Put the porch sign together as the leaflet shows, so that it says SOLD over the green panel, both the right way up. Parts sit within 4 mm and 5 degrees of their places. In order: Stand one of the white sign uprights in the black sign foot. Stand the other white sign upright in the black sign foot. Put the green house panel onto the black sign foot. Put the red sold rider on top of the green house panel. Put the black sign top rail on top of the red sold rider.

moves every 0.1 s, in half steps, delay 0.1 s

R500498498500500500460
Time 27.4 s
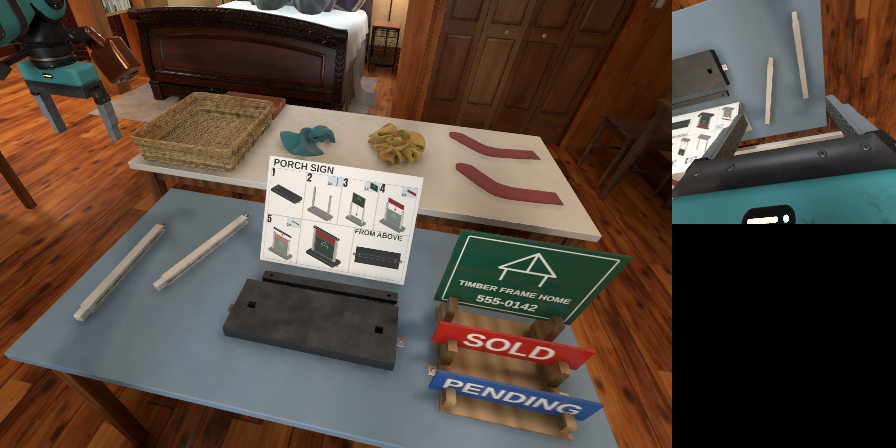C540 R383579405500600500402500519110

R504506501500490502460
R509520506501474504460
R517540513499454508460
R525556517499436510473
R530568522501424514500
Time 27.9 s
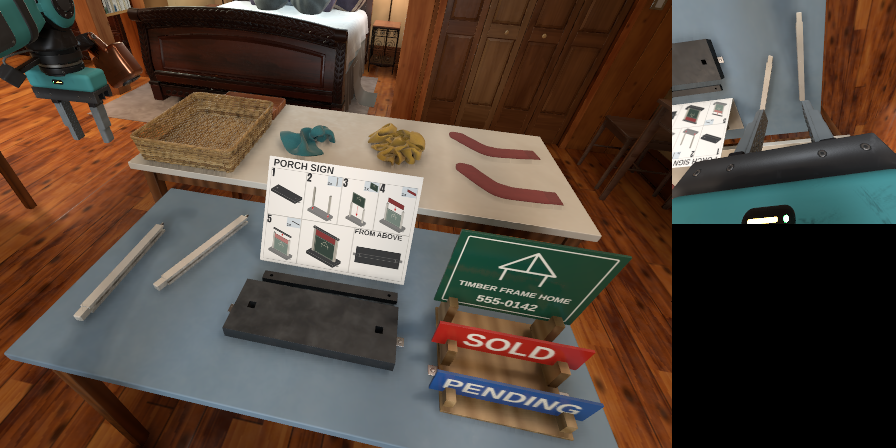C540 R384583407498600500400498504043

R532576521504416516500
R531580522504414517500
R532584522504414517500
R532586523504414517500
R534588522504414518500
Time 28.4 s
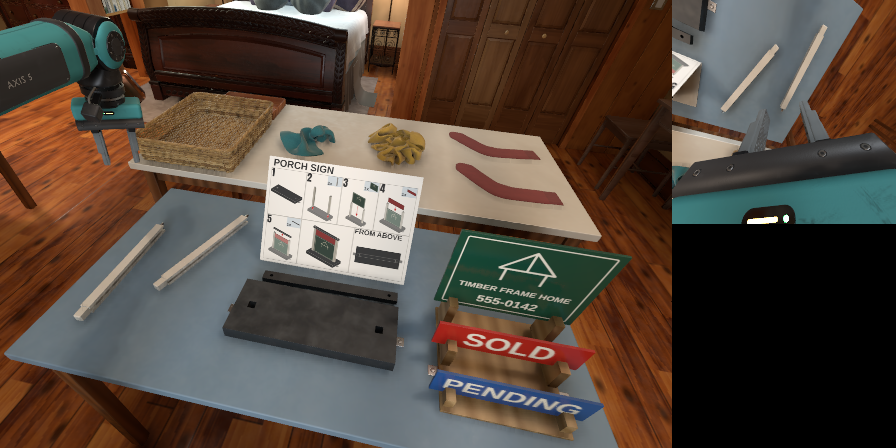C540 R391599412488599497415488448043

R534586520504414519500
R533588520505414519500
R534588521504414518500
R533586520505414519500
R533584520504414519500
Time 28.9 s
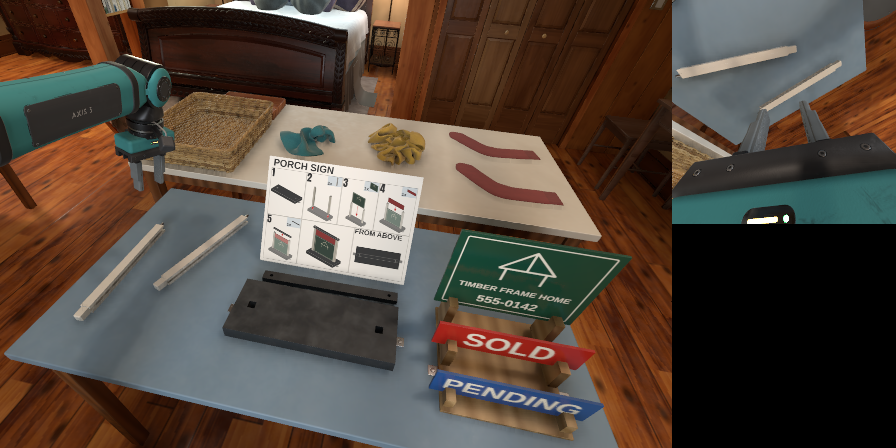C540 R397617416479597489461482410043

R533582520505416520500
R534580520506414519500
R535580519506414519500
R536578520506414517500
R536580520506414518500
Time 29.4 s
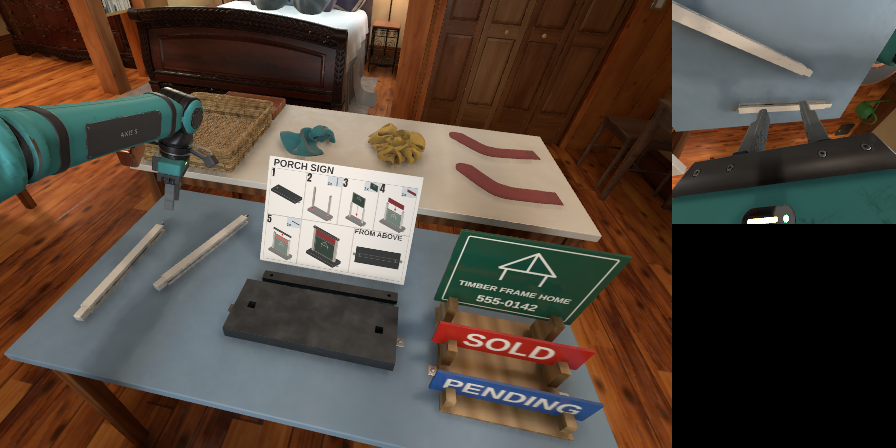C540 R404633420476595479521484404043

R534580520508416519500
R535584518508416518500
R534592518509418518500
R532602517508422517500
R525604513506440513500
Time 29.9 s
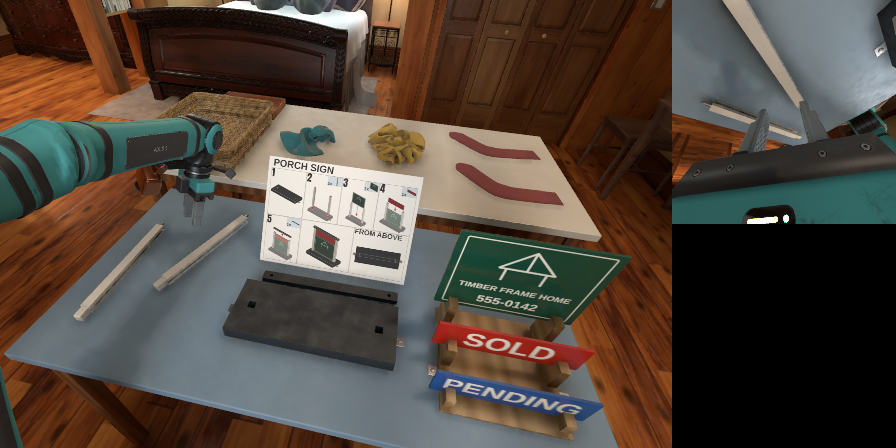C540 R412653425479593470576496436043

R517596508504462508500
R509570502
hold
R500514500
hold
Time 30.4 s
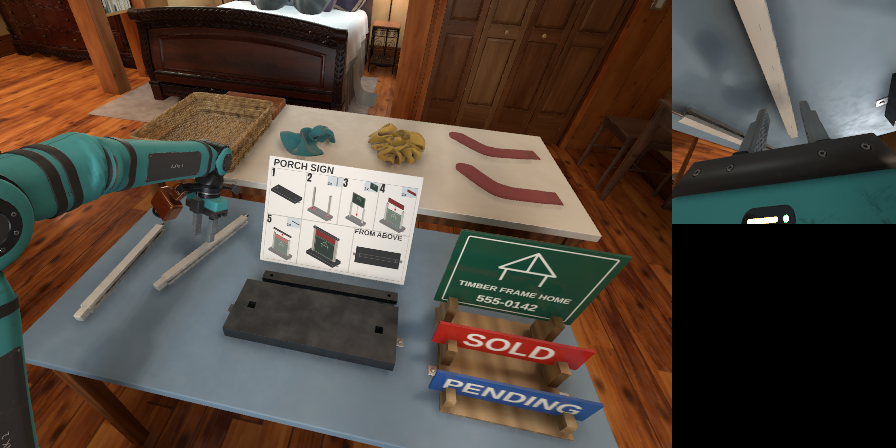C540 R414667426481593468586500449043

hold
hold
hold
R500496497
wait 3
R499502499
R494528497500498500500
R492558497
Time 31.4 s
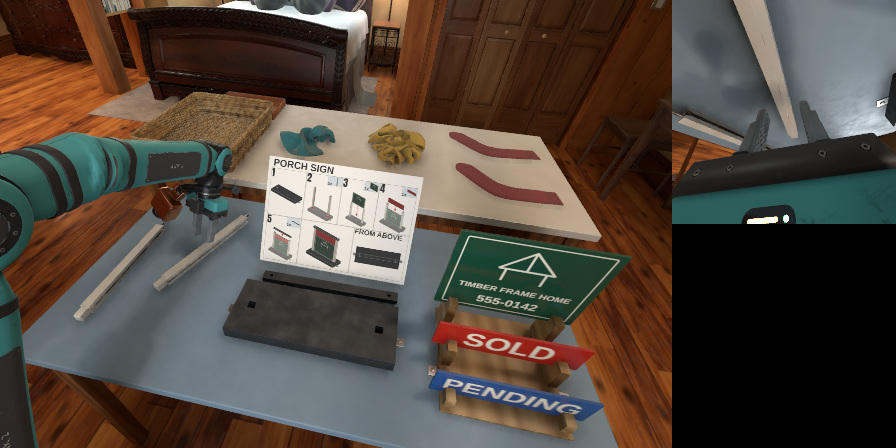C540 R414667426481593468586500449043

R493578498
R496576498
R497552500
hold
R499506499
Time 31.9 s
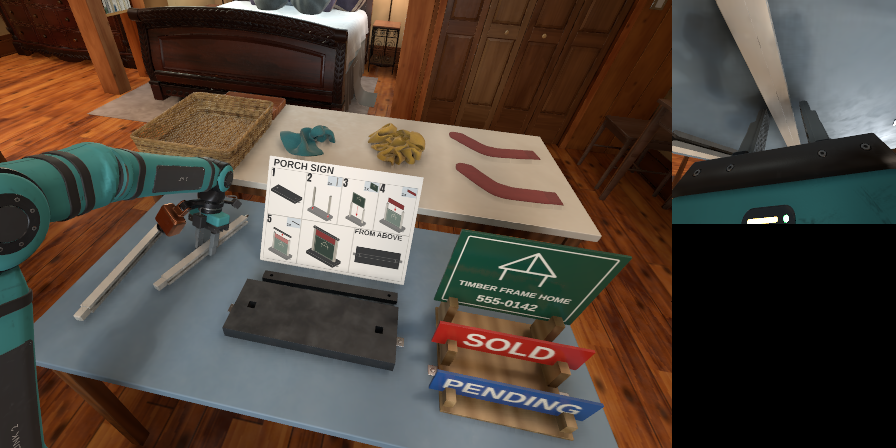C540 R413680426481593467586500450043

hold
hold
R500500497500500500460
R500500497500500500460
R499500499500500500472
hold
